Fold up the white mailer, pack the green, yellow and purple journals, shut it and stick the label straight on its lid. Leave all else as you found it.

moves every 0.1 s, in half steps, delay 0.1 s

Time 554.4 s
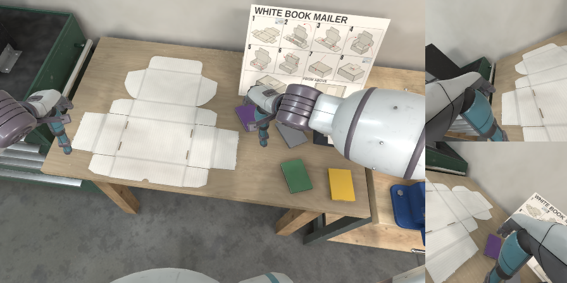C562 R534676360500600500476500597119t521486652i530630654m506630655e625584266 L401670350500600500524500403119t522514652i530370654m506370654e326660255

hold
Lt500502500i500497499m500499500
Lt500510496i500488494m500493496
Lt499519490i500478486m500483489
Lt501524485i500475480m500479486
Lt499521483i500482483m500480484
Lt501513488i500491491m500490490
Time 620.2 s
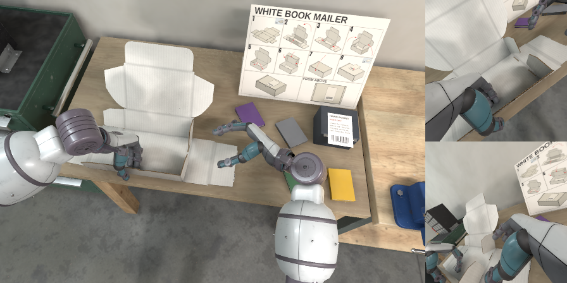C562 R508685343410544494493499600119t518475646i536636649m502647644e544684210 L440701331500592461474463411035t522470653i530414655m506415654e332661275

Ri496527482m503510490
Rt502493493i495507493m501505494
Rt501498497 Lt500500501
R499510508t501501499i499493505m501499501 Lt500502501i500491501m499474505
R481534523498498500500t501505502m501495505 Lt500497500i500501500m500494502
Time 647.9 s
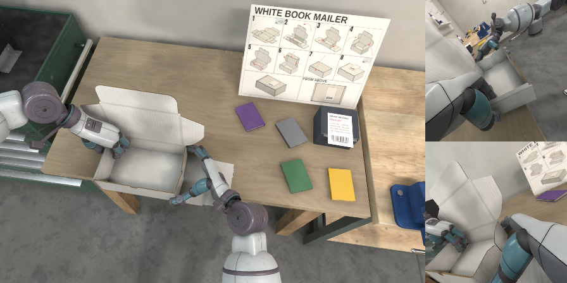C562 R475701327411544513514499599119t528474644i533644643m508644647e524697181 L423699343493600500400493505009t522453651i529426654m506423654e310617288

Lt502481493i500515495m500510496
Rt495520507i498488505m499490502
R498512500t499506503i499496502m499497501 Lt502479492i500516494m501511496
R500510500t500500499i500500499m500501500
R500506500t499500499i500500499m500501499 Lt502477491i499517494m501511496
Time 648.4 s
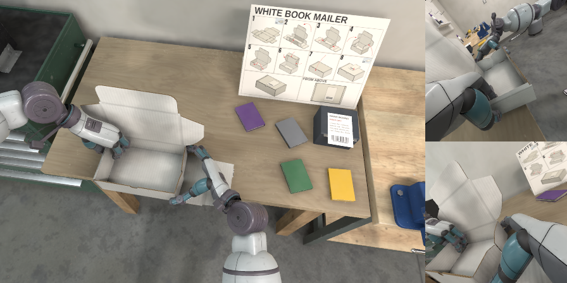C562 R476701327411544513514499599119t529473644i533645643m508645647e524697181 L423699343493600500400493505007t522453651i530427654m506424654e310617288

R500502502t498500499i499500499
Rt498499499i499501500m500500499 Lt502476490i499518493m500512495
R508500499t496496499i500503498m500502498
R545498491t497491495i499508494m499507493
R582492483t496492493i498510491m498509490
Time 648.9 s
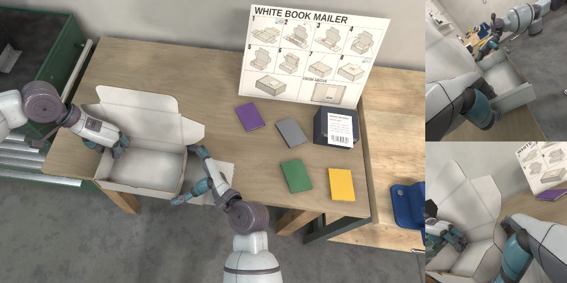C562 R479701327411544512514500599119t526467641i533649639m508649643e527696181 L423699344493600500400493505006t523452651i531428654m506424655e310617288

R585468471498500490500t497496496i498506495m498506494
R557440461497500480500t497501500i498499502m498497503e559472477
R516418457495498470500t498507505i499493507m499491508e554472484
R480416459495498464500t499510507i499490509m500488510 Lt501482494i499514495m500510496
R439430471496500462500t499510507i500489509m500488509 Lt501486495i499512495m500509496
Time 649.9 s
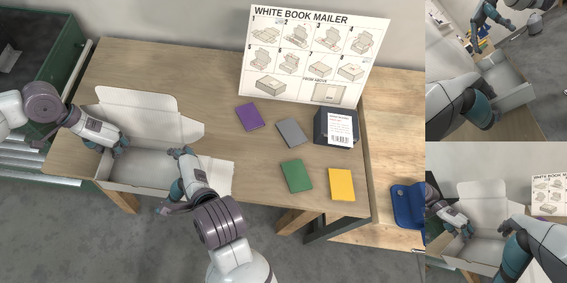C562 R467677314443581511516498599119t521477647i530634652m506633653e536692188 L423699344493600500400493505006t523453651i530428654m506425654e310617288

R385488491502502475500t500508505 Lt502476490i499517493
R387500491505500479500t500505503 Li499518493m500512495
R387506489505500481500t500505502m500499500
R387508489506500483500
R385508489508500485500e442504543
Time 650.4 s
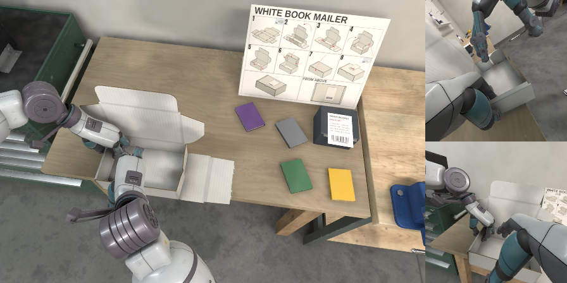C562 R438676312461591516517490598119t521485651i530630654m506631654e516697204 L423699344493600500400493505005t522452651i529428654m505425654e310617288

R388512493508500485500e484486569
R410534506506500487500e504480566
R438552518503500491500e495490533
R468542513e491500507
hold
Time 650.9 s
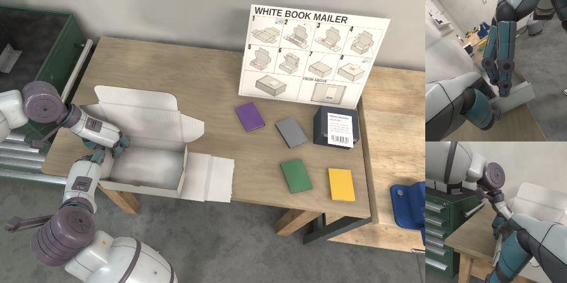C562 R415684313473594521516483597119t521486651i530630654m506630654e508696217 L423699344493600500400493505005t522452651i529428654m505426654e310617288

hold
hold
R500502500500500500500
Lt502479492i500516494m501510496
Lt501485495i500512496m501508497
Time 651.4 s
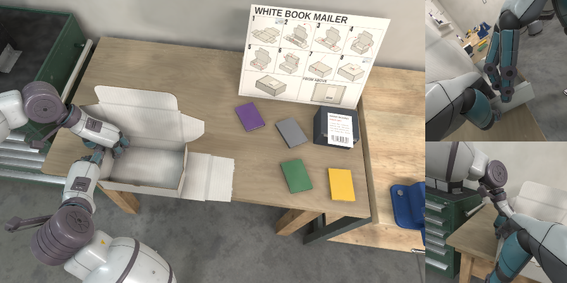C562 R415684313473594521516483597119t521486651i530630654m506630654e508696217 L423699344493600500400493505005t522452651i529428654m505426654e310617288

Lt501484494m501508496
R502500500 Lt501485494
hold
hold
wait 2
R506512499500496500500
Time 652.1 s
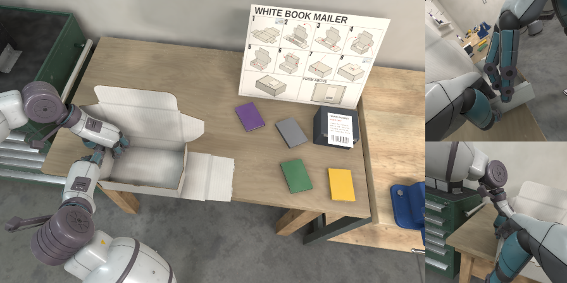C562 R415684313473594521516483597119t521486651i530630654m506630654e508696217 L423699344493600500400493505006t523453651i530428654m506426654e310617288

R510524500500492500500
R510530500
R504536499
R500546500496498501500 Lt501483494
R498552502m497498502 Lt501486495i500510496m500506498
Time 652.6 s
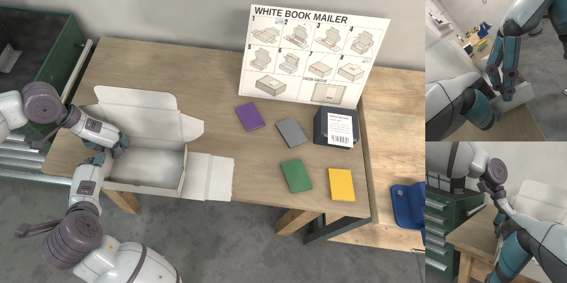C562 R416687313472593524513479597119t521486651i530630654m509633652e512696214 L423699343493600500400493505005t522453651i530429654m506426654e310617288

R499550506m496496504 Lt501495499i500503499m500502500
Rm495494505 Lt501500500i500499500m500499500
Rm495491505 Lt502500500
Rm494488505 Lt502500499i500499500m500499499
Rm494486505 Li500499500m500498500
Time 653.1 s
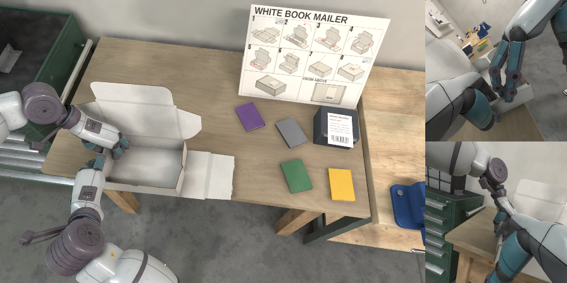C562 R416690312472592528513474596119t521486651i530630654m509638652e513697210 L423700343493600500400493505009t521456652i530428654m506425654e310617288

Rm493485505 Lt501501499i500497500m500496500
Rm493484505 Lt501507500i500491500m500493500
Rm493483505 Lt500514501i500488500m500491500
Rm494481505 Lt500513502m500493501
Rm495480505 Lt499507502
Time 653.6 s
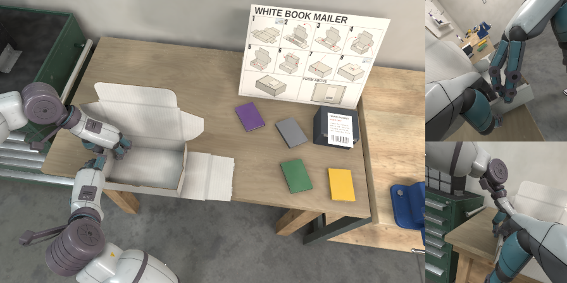C562 R417690313473592529512474596119t521486651i530630654m506636653e514697210 L423699343493600500400493505028t522465652i530417654m506417654e310617288

Rm495480505
Rm495479505
Rm495478504
Rm496477504
Rm496476504
Rm496476503
Rm496475503
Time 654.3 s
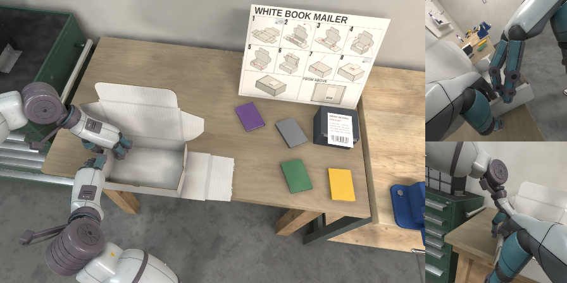C562 R417689313473592529512473596119t521486651i530630654m505635654e514696210 L423699343493600500400493505035t521470653i530415654m506415655e310617288

Rm496474503
hold
Rm497474503
Rm497473503
hold
Rm497472503
hold
Rm497471503
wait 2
Rm497470503
hold
Rm497469503
hold
Rm498468503
hold
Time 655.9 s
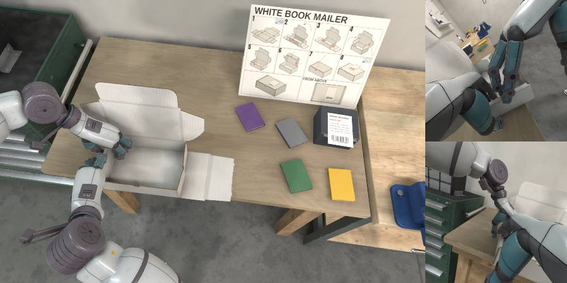C562 R417689314473592529512473596119t521486651i530630654m505633654e514696211 L423699343493600500400493505035t521470653i530415654m506415655e310617288

Rm498468502
Rm497468502
Rm497467502
hold
hold
Rm497467502
hold
Rm497466502
hold
hold
Rm497465502
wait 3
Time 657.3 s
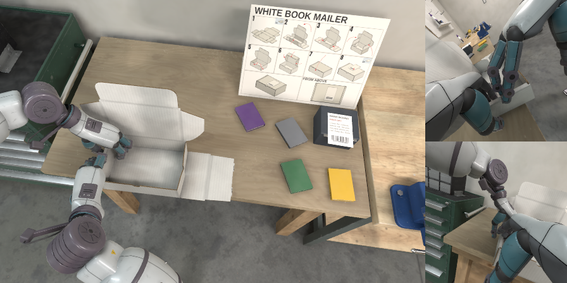C562 R417689314473592529512473596119t521486651i530630654m506631654e514696211 L423699343493600500400493505035t521470653i530415654m506415655e310617288

hold
Rm498465502
hold
Rm498464502
hold
hold
L498504502
hold
hold
Rm497464501 L501502504
hold
hold
hold
hold
hold
hold
hold
Rm498464501
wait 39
R495536495t500503501i500498501m498462500
R497514490t500499500i500501500m498465501
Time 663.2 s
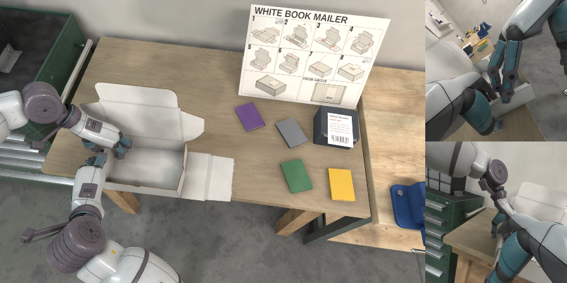C562 R417689314473592529512473596119t521486651i530630654m506631654e514696211 L423699343493600500400493505035t521470653i530415654m506415655e310617288

R498488486t500497499i500503499m498467501e486496526
R498466484i500504498m499475500e485494535
R507440491t500502501i500499501m501493498e489488536
R544458497492490499500t500507503i500494502m502500499e536480523
R586480509491482497500t500510503i500492501m502499500e588468509 L501500496t500501500i500499500m500499500
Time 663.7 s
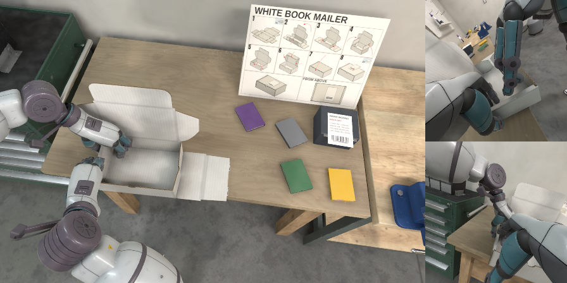C562 R418680311472593521511481598108t521485651i530629654m504597654e515694217 L423699344493600501400493505035t521470653i530415654m506415655e310617288

R610492516491478497500t500511501i500490500m501498500e617460498 L501466496
R612490519494476499500t500510500i500490500e620450494 L504422497m500499500
R610492518496476499500t500510500i500491500e620446488 L505412493500492500500
R608494516495476497500t500510500i500490500m500499500e615442485 L508424487500484498500
R607494514497478496500t500511500i500489500e608438480 L512448486499474496500
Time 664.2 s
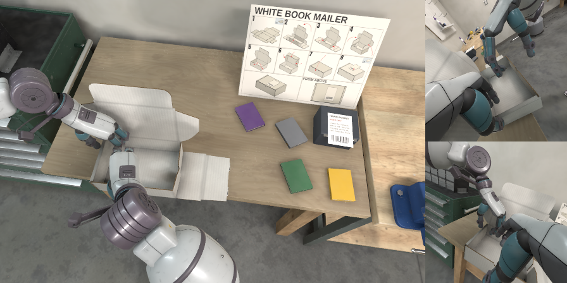C562 R443677315471595512492485599084t522500653i530615655m506595654e540684217 L424685343493600501400493502037t521470653i530414654m506414655e308611288

R609496514500482498500t500511500i500490500 L518470487499468496500
R610508504508492499500t500510500i500490500 L520490485500464498500
R608516492516500498500t500510500i500490500 L520494485500464498500
R595526475524510498500t500503500i500495500 L520496483501464496500
R580532470530518499500t500503500i500496500e544478366 L520496483501464496500e495498495
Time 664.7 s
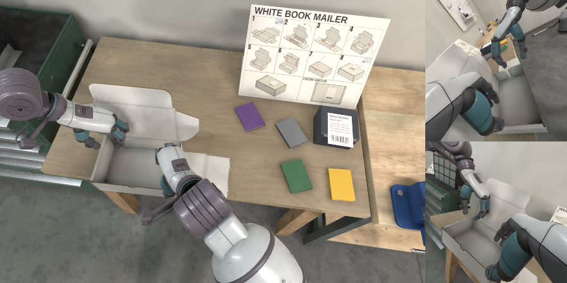C562 R472677316473595513480481596060t522516654i530598655m506595654e565670203 L428676340495600499404495474037t521470653i530414654m506414655e304607286

R564536466532520499500t500499500i500499500e520490367 L520500483501466496500e500502500
R556534469530520499500t500506499i500495499m500498500 L520498487501466496500
R552538468528522500500t500502500i500499500m500500501 L521506489500466498500
R552536470530522499500t500503500i500498500m500499500 L521504493502466498500
R552538468532522499500i500502500m500501500 L523506492502466498500
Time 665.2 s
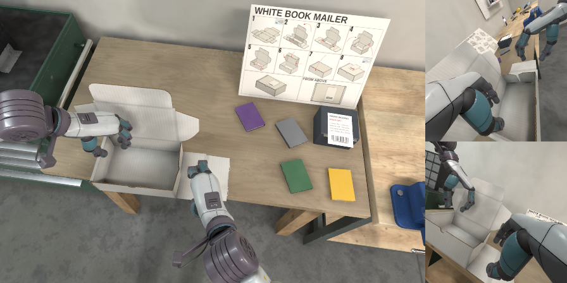C562 R490684310477588542496456590052t522521653i530593654m506594654e568669169 L434675336499600499417499444037t521470653i530414654m506413655e304608286

R553540466532524497500 L523508492502464498500
R555540465532524497500 L525510494502464500500
R556544467532524499500e339552383 L526512496502464500500
R547566479526520500500e340548417 L528516498502464500500
R534588495518516499500 L528518500504464499500
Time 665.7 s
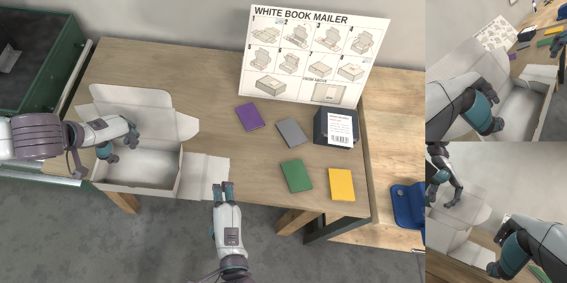C562 R505692303488571569512432572052t522522653i530595654m506594654e539681136 L440677334501600500440501420037t521470653i530414654m506413655e311616289

R519574503 L528528500504464499500e550536521
R506536501502504500500 L528540500502464502500
R502508500 L522564501500472502500
L514586500500484502500e532550495
L504596497500492502500e519546489
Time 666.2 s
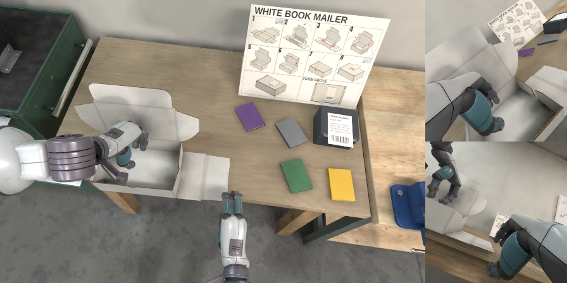C562 R510704303493565576517426565053t522522653i530595654m506595654e518688131 L448688335501600502469503405037t521470653i530414654m506413655e324629292

L500586498e510538486
R498502500 L500564498e506528489
L500536500
L500518498
L497518494500502500500m500499500
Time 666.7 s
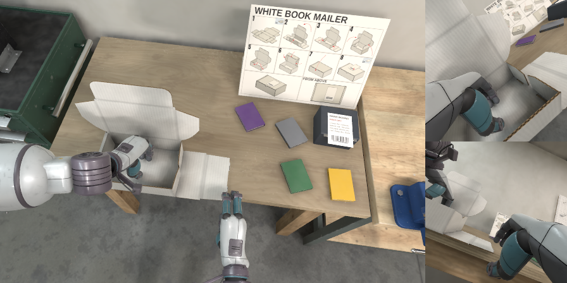C562 R510704303493565576517426565053t522522653i530595654m506595654e518688131 L448702334501600503471503404037t520471653i530414654m506414655e326634290

L497518492500504500500
L497516492502504500500t502502500
L497516490502504500500
L496516488t502506501i500499500
L497520490t502509502i500498500m500498500
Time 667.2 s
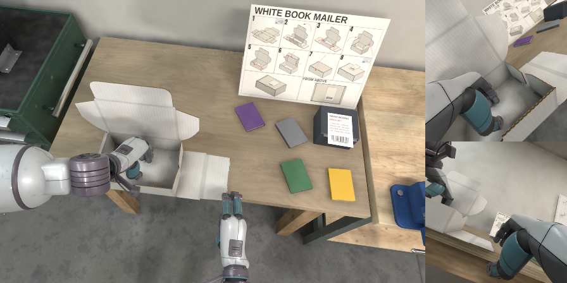C562 R510705303493565576517426565053t522522653i530595654m506595654e518688131 L448703333501600502469503405033t520466652i530414654m506413655e325634290

L499528492t502512502
L499530494t502514503m500499500
L499530494500500502500t503516503
Lt503518503
Lt503520504
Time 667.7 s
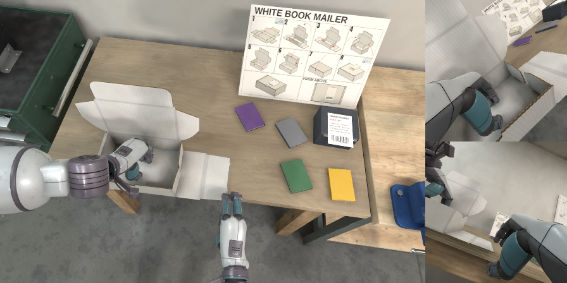C562 R510705302493565576517426565053t522522653i530595654m506595654e518688130 L448703332501600502468503405032t520464651i530412654m506411655e325635290

Lt504521504
Lt504523504
Lt504524503
R502494502 Lt505525503
R502490500 Lt505526503
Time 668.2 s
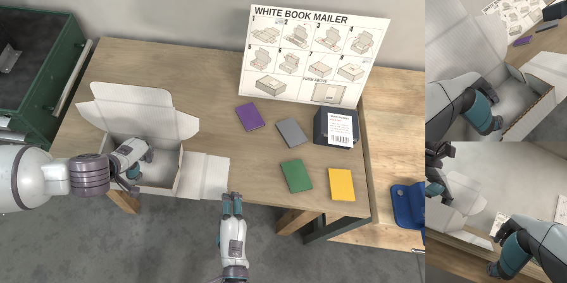C562 R510705303493565576517426565053t522522653i530595654m506595654e518688130 L448703333501600502468502405034t521466652i530412654m506412655e325635290

Lt505528503
R500496502 Lt505529503
Lt505530502
Lt505530502
Lt505529501
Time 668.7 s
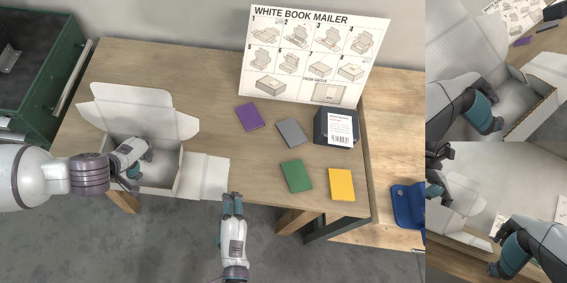C562 R510704302493565576517426565053t522522653i530595654m506595654e519687130 L448703333501600502468502405038t522470653i530412654m506412655e325634290

hold
Lt500506500i500501500
Lt498491498i500504499m500502499
R501500504 Lt499482497i500508499m500504499
R501500520 Lt500477496i500511498m500506498
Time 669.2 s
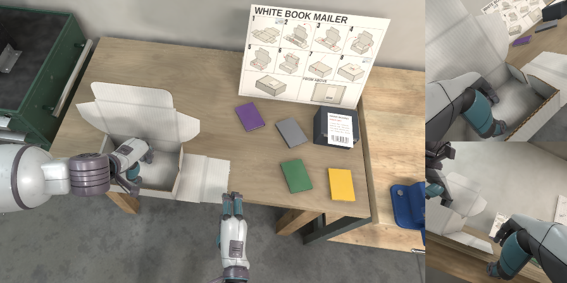C562 R510703302493565576517426565053t522522653i530595654m506595654e519687130 L448703332501600500468501405044t523477653i530413654m506412654e325635290

R498502543500498500500 Lt500481497i500507499m500504499
R499502559 Lt499501501i500492501m500495501
R499504563t500499500m500501500 Li500489502
R500502542i500501500 Lt499504502
R500502516
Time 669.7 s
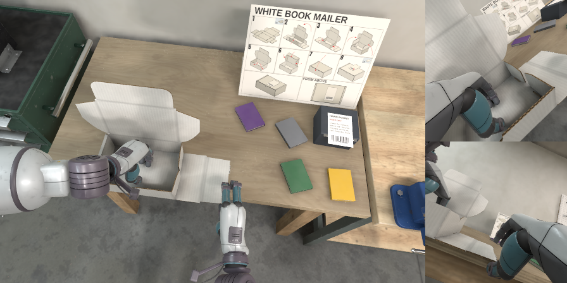C562 R510703313493565576516426565053t522521653i530595654m506595655e522691142 L448703331501600500468501405041t522474653i530413654m506412654e325634290

Lt498499501
hold
hold
L501504504500500500500t498499500
hold
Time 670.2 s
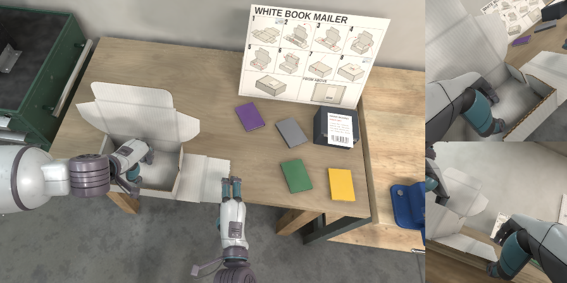C562 R510703314493565576516426565054t522521653i530595654m506595655e523691142 L448703331501600500468500405041t522473653i530412655m506411654e325635290

hold
Lt500499500
Lt501499500
hold
R502492502500502510500 L498514498
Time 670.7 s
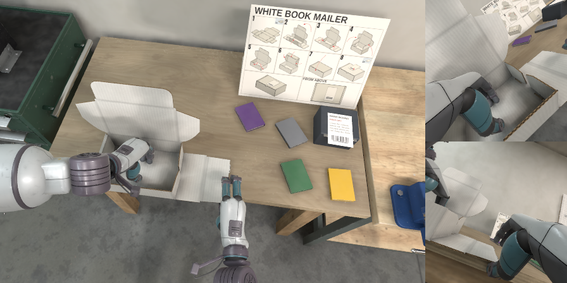C562 R510703314493565576516426565054t522521653i530595654m506595655e523691142 L449703332501600500468500405041t521472653i530412655m506411654e325635290

R507470505500504526500 L495528493504500501500
R505454507497506535500t500497500i500502500m500503500 L493534491t501500500
R502450510494504537500t500497500
R496450517494504537500t500497500i500502500m500502500 L496534499502500500500t500504501
R493452519492502538500 Lt500506501
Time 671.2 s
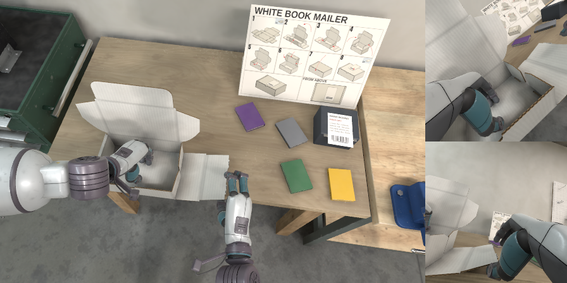C562 R510694315480563575535433566059t521518653i530597654m506598655e526690144 L448703331501600501468501405036t521468652i530412655m506411654e324635289

R485454522489498536500t500497500i500503500m500502500 Lt500507502
R475458524485494533500 Lt501508502
R465462525479492532500m500502500
R458468527476488528500t501500500e577476567 Lt501509502
R445476525474486512500t502501500e571476578 Lt501510502i500499500
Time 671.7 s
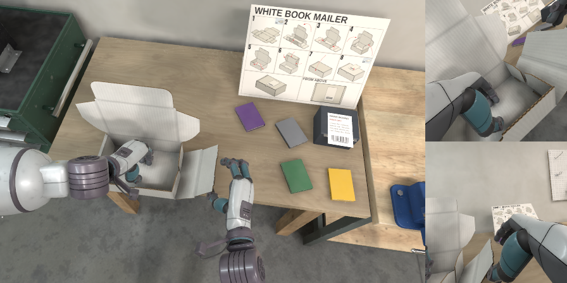C562 R504682319458562566551456574066t520514653i530600654m506600655e538688155 L448703331501600501468501405037t521469652i530412654m506411654e324635289

R434484518474484492500t502500500i500501501m500501500 Lt501511502
R433488514478484477500t502499500i500502501m500502500 Lt501511503
R441494511483482470500t502498500i500502500 Lt501511503
R453496509489480469500 Lt501512503
R465498507493478469500t502498500 L496534499t501513502
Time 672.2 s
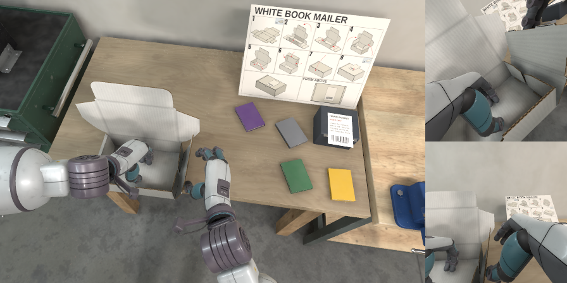C562 R486678322458579544535469588068t521514653i530602655m506602655e552683179 L448703331501600501468501405038t522469653i530411654m506411654e324635289

R473500508495474470500 Lt500514502
R475500508498474472500
R477500510498472474500t501496500i500502500m500502500 Lt500514502
R479502511500468476500t499498500 Lt500515502
R484502513501466480500t499499500
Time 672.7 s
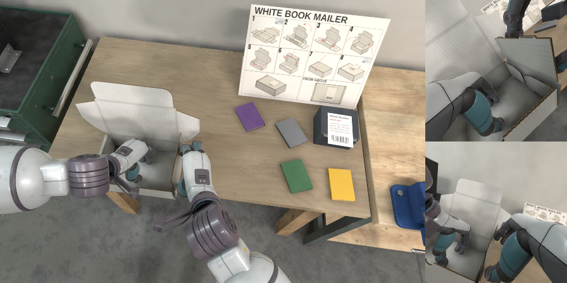C562 R481679322471589535508466594070t523512653i529603655m506602655e561676190 L448703331501600500468501405039t522470653i530411654m506411654e324635289

R488504512500466484500 Lt500515502
R488504512500464486500t499501500i501501500 Lt500516502
R488504514502462486500
R488504514502462488500
R490506514502462490500 Lt500516501
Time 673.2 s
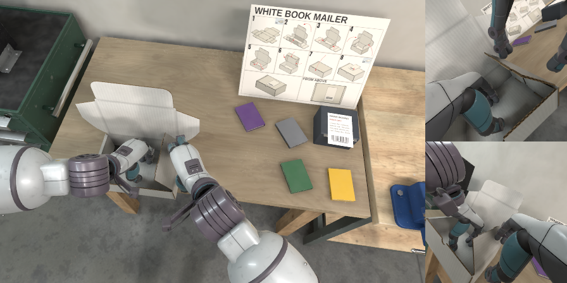C562 R477680324477593528472466590072t521512653i529604654m506604654e572663201 L448703332501600501468501405040t522471653i530411654m506411654e324635289

R490508516501462492500 Lt500517501
R491512518501462494500
R491514522501460496500i501500500 Lt499517502
R491516522504460497500
R493516523504462499500 Lt499517502
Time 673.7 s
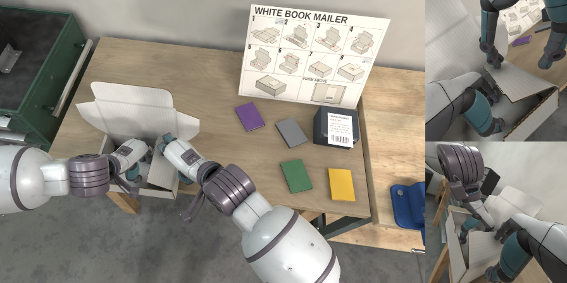C562 R475682327476595523440468573072t521512653i530604654m506604654e579650212 L448703332501600501468501405040t522472653i530411654m506411654e324635289

R493518523502462500500i501500500
R493518523502460498500t500504500i500496500m500496500 Lt499518501
R491522524502460498500t500505500i499495500m500495500
R491534524499462496500t500505500i499495500m500495500
R491548524497462492500t500504500i500495500m500495500
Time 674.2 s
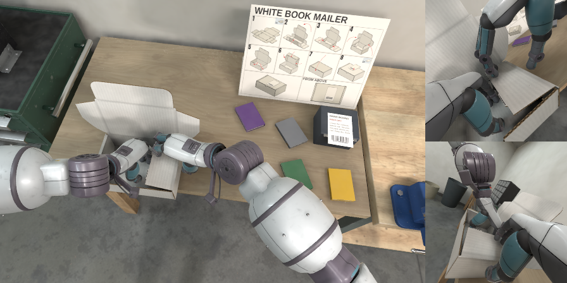C562 R473687332471594516418466546066t521515653i530601654m506601654e578646223 L448703332501600501468501405041t522472653i530411654m506411654e324635289

R494542517495472493500t500504500i500496500
Rt500502500i500498500m500499500
R500506502t500504500i500498500
R500504500500500498500
Rm500499500
